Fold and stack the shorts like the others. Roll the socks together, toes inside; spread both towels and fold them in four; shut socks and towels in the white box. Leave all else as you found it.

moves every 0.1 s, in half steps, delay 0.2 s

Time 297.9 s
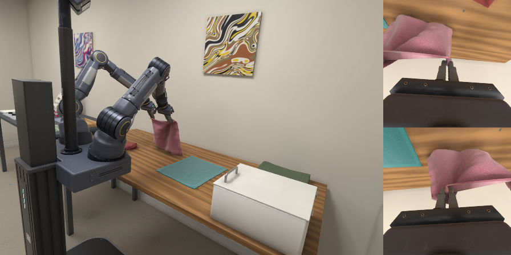C513 R465579607531585543419500559007e457491514 L431579631529585543417500555005e358483573

R465554448491506505500 L465554448491496507500
R467554450491504505500 L465554448493496507500
R465554448491504505500 L465556448493496505500
R464554446493504505500 L465554448493496505500
R464554446493504507500 L465552448491498505500
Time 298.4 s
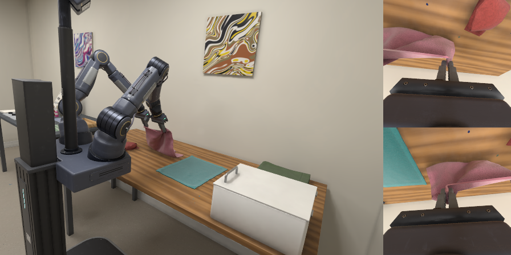C513 R456594594528589535422500562007e455491516 L422594618524589538415500552005e363483570

R464554446493504507500 L464552446491498505500
R467552448493504507500 L464554446491496505500
R467552448493504505500 L465552448493496505500
R467550450491504505500 L465550450493496505500
R467548450493504505500 L467550450493494505500
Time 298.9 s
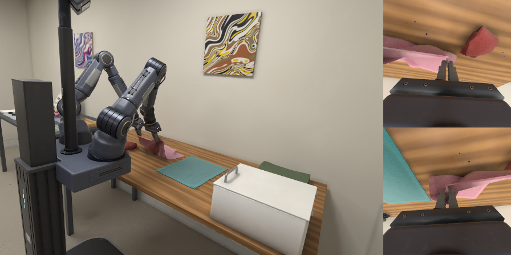C513 R447608581524593529424500565007e452493520 L413608605519593532413501549005e373484566

R469548452493506507500 L469550452491494505500
R471546454493506507500e493520523 L469546454493494505500
R472544457493506505500e493520523 L470542456493494505500
R472540457495506505500 L470538458493494505500
R472536457495506505500 L470536460492494503500e549534475
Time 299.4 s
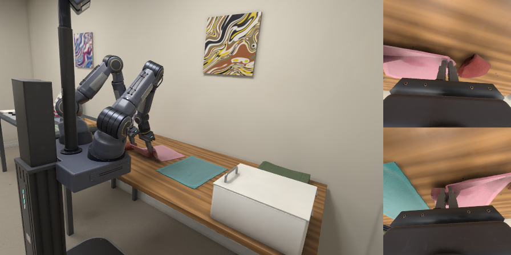C513 R439621569520596521427500568007e448497526 L405621594513596526411500545005e391491555

R472532459493506507500 L470534462492494503500e545534476
R475528463493506507500 L475530463492496503500e535530487
R477526465495506507500 L475526465492496503500e524524497
R477522469495504505500 L476522469492496503500e518520499
R480520471495504505500 L478520471492496503500
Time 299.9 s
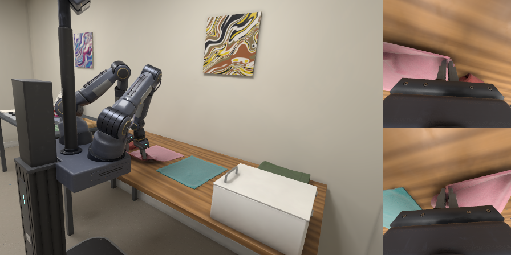C513 R432630560515598515430500572007e445500531 L398630584509598520409500541005e401498550

R487510482496502503500 L485512482
hold
hold
L500498498
hold
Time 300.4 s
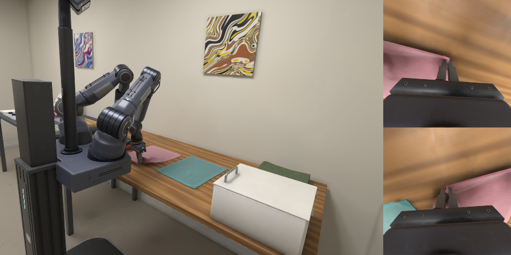C513 R429633555513598512432500573007e444502532 L394633580507598516408500539005e403501549

R502500498500500500510
R503500494500500500506 L498502498
R507500491500500500524 L498504498
R510498486 L498506500
R512498486500500500533 L498506500500500502510
R512498484 L496504501500500502504
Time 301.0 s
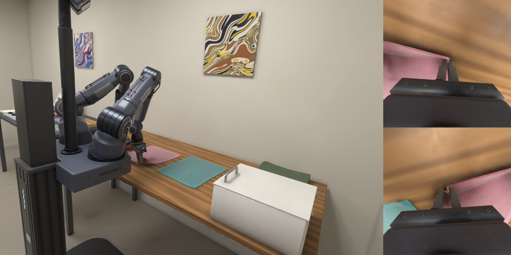C513 R430633554512599512431500573014e445502532 L394634579507598516408501539005e404502549

R510500486500500500535 L492502501500500500516
R508500487 L488502502
R509500489 L488500504500500500520
L488500504
L488500504500500500511
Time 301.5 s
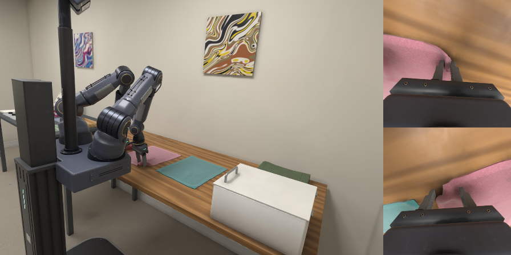C513 R433633550512599512432500573061e447501530 L392635580507598516408500539031e405503550

L488500502
R498496498 L492498501
R500480498 L494498501
R499460496 L494500501
R501452496
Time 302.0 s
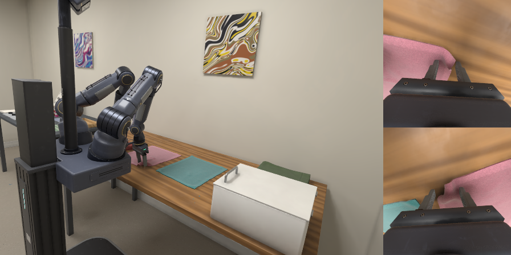C513 R434632550512599512432500573061e447500529 L390635581507599516408500539042e405504551

R501450496 L496494501500500500503
R501452496 L496470501
R501452496 L496446501500500500504e439432511
R501456496502498500500 L496434499e408416521
R504460497502496498497 L498434498e379416545
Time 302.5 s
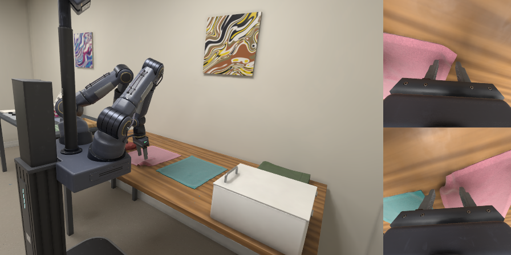C513 R434619549512599512432500573061e450491518 L389629582507599516408500539043e399497552

R506456499500494498500 L496440503500502500500
R506450499500494498500 L497444508502504498500
R508442499502492500500 L498442512502508498500
R510438499502492500497 L499434510502510500500
R510436499502492500500 L498426512502510500500
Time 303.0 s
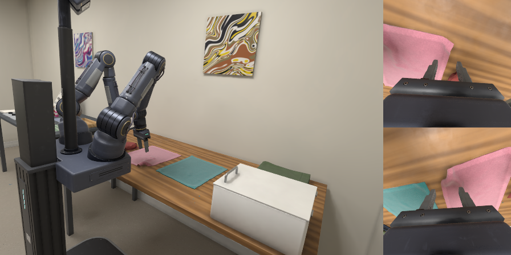C513 R436607549513598514428500569058e453484506 L389614583508598516409501542046e365480565

R510434499502492498500 L498422512502510500500
R510436497500492498500 L498420512502512500500
R508438499500492498496 L500422512502512500500
R508442499502492500500 L500426512500510500500
R508446499502492500500 L500430512500510500500
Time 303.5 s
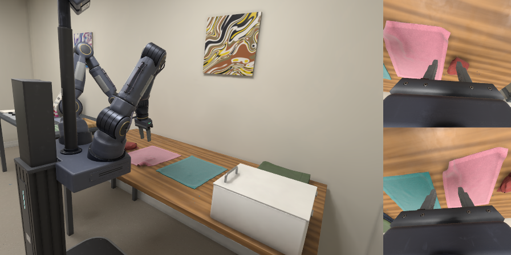C513 R438590549513598515423500564051e455478490 L389594587510598517414500551046e337474562

R508454497500494500500 L499438510502510498500
R506462499500494498500 L499448508502508498500
R502478500 L499472504
hold
R500498498 L500500498
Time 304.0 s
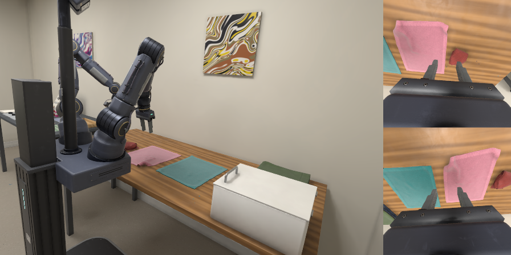C513 R440580549513598517419500559051e455475481 L389580589512598517417500556046e326473555

hold
R499502496
R499524494502492500500
R501548490506482499500
R502570486508474497500
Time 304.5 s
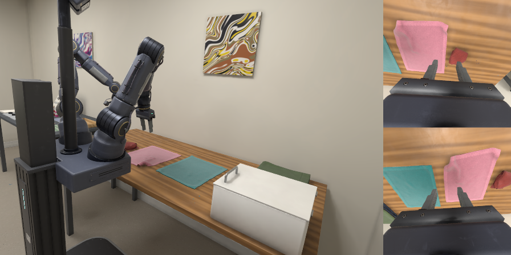C513 R440581549512598517418500558051e455476481 L389580589512598517417500556046e326473555

R500580484508470497500e516518544
R498586482508468497500e514522557
R498584484510470497500e501522564
R498578482508470497500e499526569
R498568482506472497500e532542558
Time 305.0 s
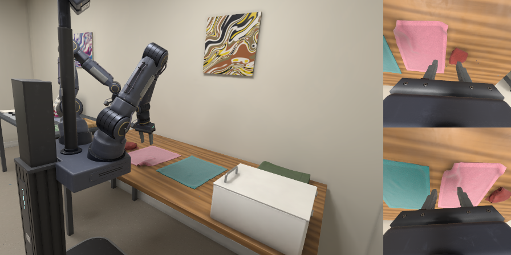C513 R441602545509596527406499535051e457480494 L389580589512598517417500556046e326473555

R498564484506476497500e571564545
R501560490508478499500e583578533
R499556492508478499500
R499532496506486499500
R497512496
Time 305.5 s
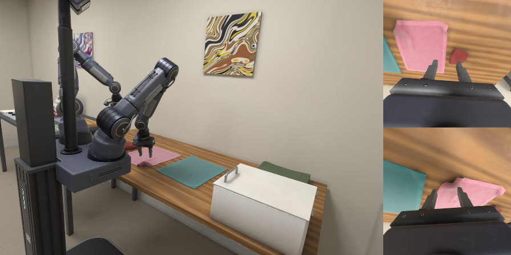C513 R440619542504594533401499514051e472496505 L389580589512598517417500556046e326472555

hold
hold
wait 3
R498498500
hold
hold
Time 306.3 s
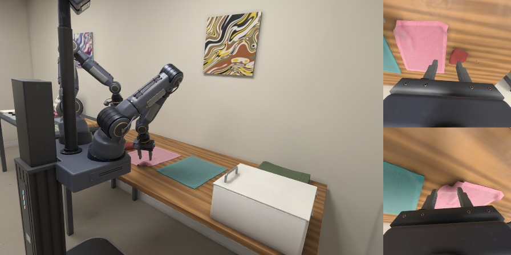C513 R440621542503594534401499511051e474499506 L389580589512598517417500556046e326472555

hold
R487500508498506500497
R474502518494512501500
R463504525492516501500
R459506528490520503500
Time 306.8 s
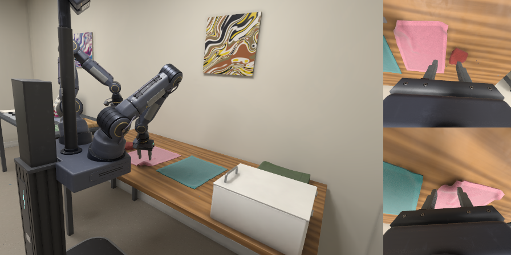C513 R438621544504595532401499515051e472499509 L389580589512598517417500556046e326472555

R460508530490522503495
R462512530488524504500e452506547 L500498498
R465516525488524504496e458510544
R469520523488524504500
R474526518490522503497
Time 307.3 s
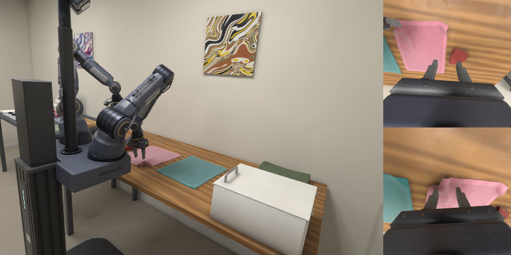C513 R428624552507597522406499535039e460500522 L389580590512598517417500556046e326473555

R478534513490522503495
R485534510492518503500
R489532508494514503500
R494526503
R498518498
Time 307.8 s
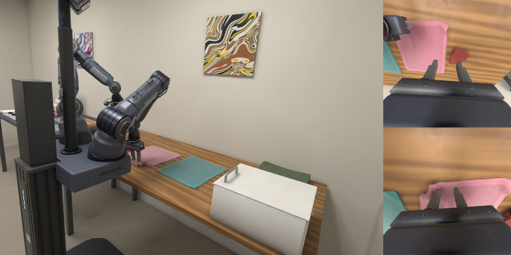C513 R423632556507599512414500551034e457508531 L389580590512598517417500556046e326472555

R500514498500500500500
R500512500
R502508498
R502504498
hold
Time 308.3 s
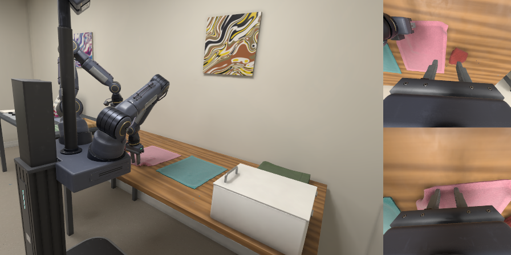C513 R422636556507599512414500552034e456511533 L389580589512598517417500556046e326472555

hold
R500504498500500500495
hold
R498502500
hold
R498504500500500500495
hold
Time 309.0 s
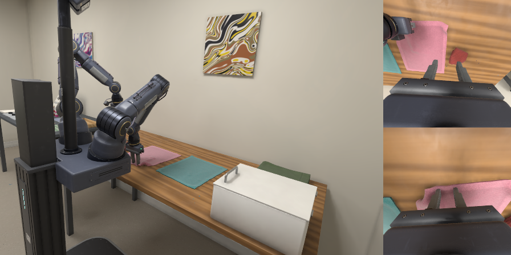C513 R422636556507599512415500552029e456512533 L389580590512598517417500556046e326472555

R498502498502500500495
R496502499
R496504499500500500495
hold
R498502500500500500495
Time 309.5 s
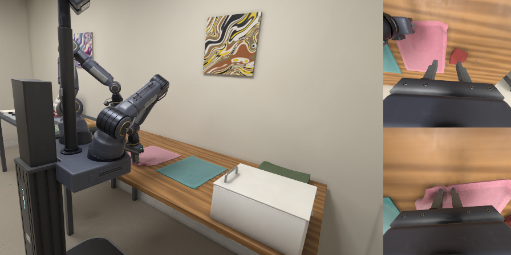C513 R422636556507599512415500552016e455512534 L389580590512598517417500556046e326472555

R496502501
R496504501500500500497
hold
R498502498500500500497
hold
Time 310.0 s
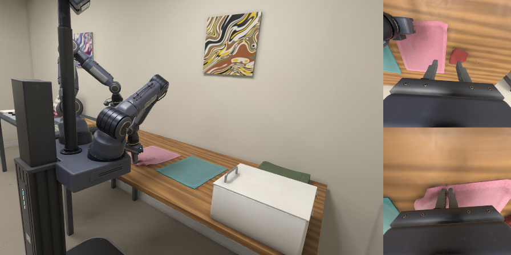C513 R421636557507599512415500552007e455512534 L389580590512598517417500556046e326472555

hold
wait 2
R500500498500500500505
R500490500
R498478500
R498466502
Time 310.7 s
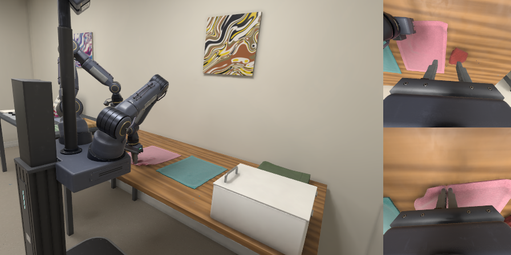C513 R421635557508599511415500552005e455511534 L389580590512598517417500556046e326472555

R498458502
R500452502
R500450502
R500452502
R500454502
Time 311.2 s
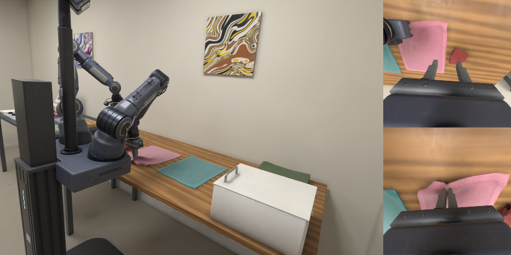C513 R421625558507599512415500552005e456504528 L389580590512598517417500556046e326472555

R500462500
R498468500
R500482500
R500492500
hold
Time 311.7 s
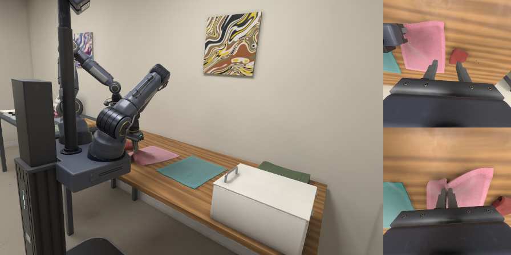C513 R421616558507599512415500552005e457498522 L389580590512598517417500556046e326472555

hold
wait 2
R504490501496500499500
R509480507490502499500
R514472510484502498500
R516470512480502499500
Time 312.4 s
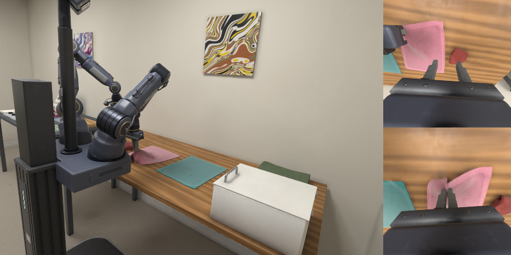C513 R422614559508599508415502553005e459498521 L389580590512598517417500556046e326472555

R518466514477502497500
R520466513477502497500
R522468515475502497500
R527470516475502497500
R526472515477502497500e504522516
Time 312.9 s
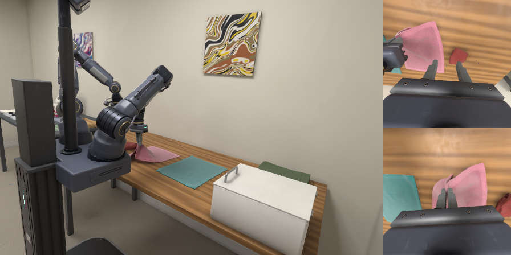C513 R427606563509599488416514552005e461501522 L389580590512598517417500556046e326472555

R526474515479502497500
R524480513481502497500
R520484511486502498500
R513492504492502499500
hold
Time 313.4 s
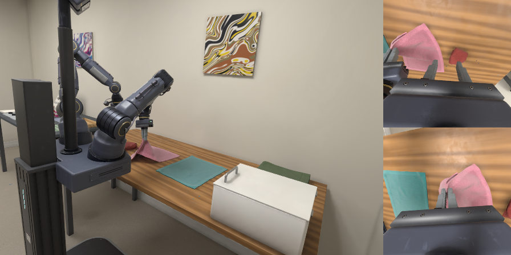C513 R433600567510595471417525550005e461506526 L389580590512598517417500556046e326473555

R502498498500500498500
R500498498
hold
hold
hold
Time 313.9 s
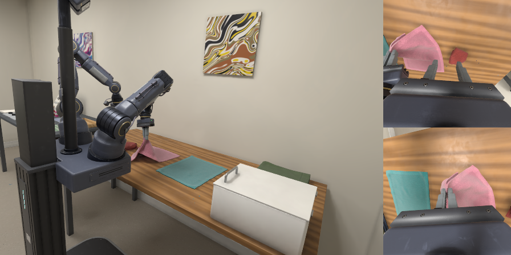C513 R434600568511595469418526550005e461506526 L389580590512598517417500556046e326473555

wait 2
R500500488499498496500 L492502501500504500500
R503502479499498492500 L486504504500508500500
R502504471498498488500 L479506507500510500500
R504504467498498486500 L477506509500512500500
R503506465500496484500 L473508510500514500500
R503510463499496482500 L473508510502514500500
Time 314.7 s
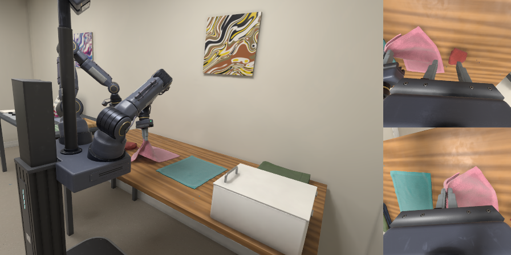C513 R434601563518593468419532549005e459504526 L385581591513598516422500562046e324473554

R503514461497496480500 L471510510502514500500
R501514464498496482500 L469510512500516500500
R501516464498496482500 L469508512500516502500
R499520464498496482500 L469508512500516500500
R499522466497496480500e477510521 L471508510500516500500
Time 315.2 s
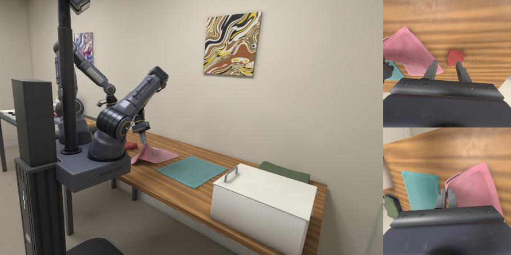C513 R435604554534588468424546545005e454502527 L377584595515598514431500572046e322473553

R500524470499496482500 L471510510500516500500
R498524474500496484500 L475508510500514500500
R499524476498496486500 L477508509502512500500
R497522478498498486500 L479506507502510500500
R498518482498498488500 L482504504500508502500
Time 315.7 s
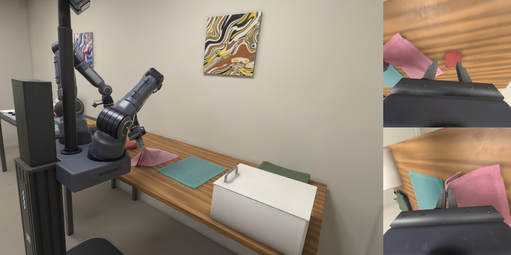C513 R434611547548582468430558542005e447505533 L371586598517598512441500581046e320473553

R498510488 L490502501500506502500
L496500499
L499498496500500500500
hold
hold
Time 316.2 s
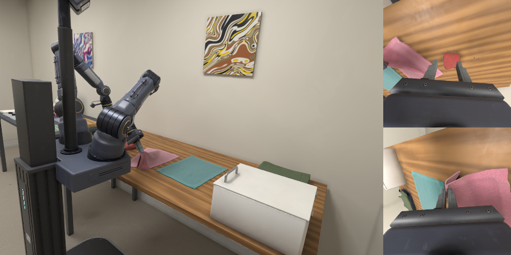C513 R434614545553579468433562541005e444506535 L368587599517598512445500583046e320473553

hold
hold
L502500498
R501500496
hold
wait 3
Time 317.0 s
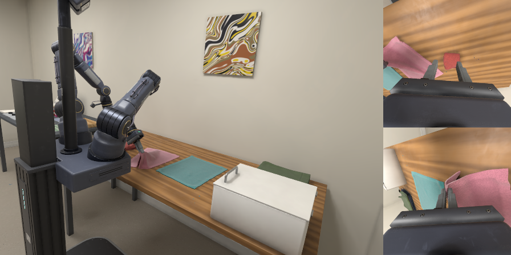C513 R434614544552579468433562541005e444506535 L368587599517598512444500583046e320473553

R500506498
R498514498
R498520498
R498522500
R494520501
R490516503
R483514508502500500500
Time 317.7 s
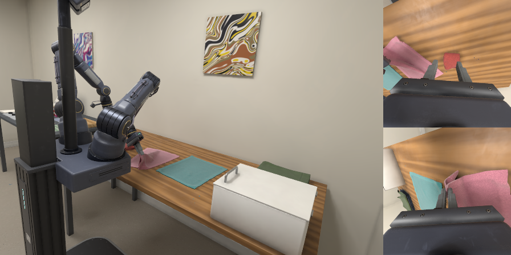C513 R434618545553579468433562541005e442510538 L368587599517598512444500583046e320473553

R477514511
R475512512
R477510511
R481510511
R481510509e493518511
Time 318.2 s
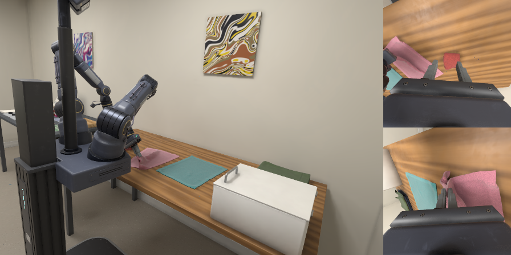C513 R429622548553579468433562541005e438514542 L368587599517598512444500583046e320473553

R483510506
R489506506
R494504503
R498500498
hold
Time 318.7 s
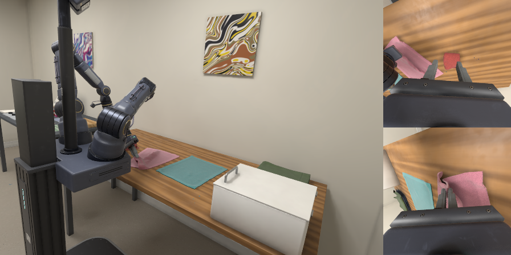C513 R425624550553579468433562541005e436517544 L368587599517598512444500583046e320473554

hold
R496500501
R491500505
R485500508
R481500509
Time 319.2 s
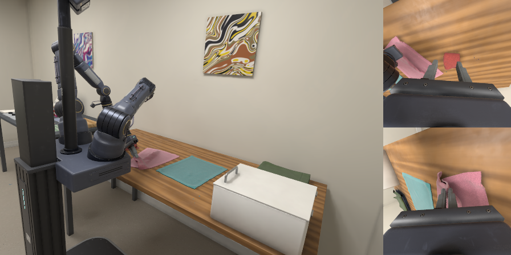C513 R424624551553579468433561541005e435518544 L368587599517598512444500583046e320473554

R479502509
R477504509
R477504511
R477504511
R479506511
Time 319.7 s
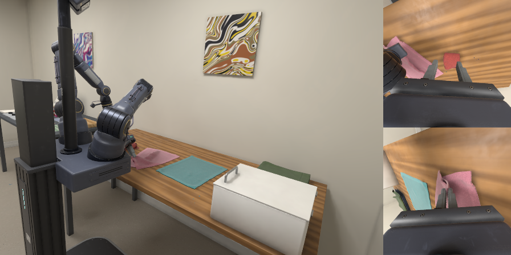C513 R419625554553579468433562541005e431520546 L368587599517598512444500583046e320473554

R479506511
R481506511
R481506509
R485506506
R489504506
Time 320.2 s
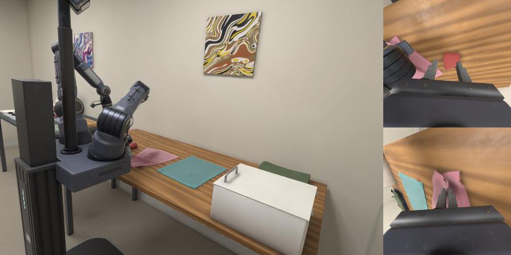C513 R413627557553579468433562541005e426523547 L368587599517598512444500583046e320473554

R494502503
hold
hold
R505500495502500502500
R511504492503500506500
